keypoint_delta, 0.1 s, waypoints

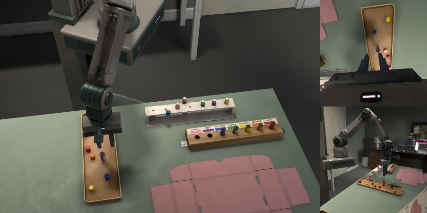R -166 984 695, 1 100 0, -99 1 -15, 28. Base. Camera 1091, 0 76 65, 100 0 0

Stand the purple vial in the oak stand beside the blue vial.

R485520498500500497500499498 B500500501
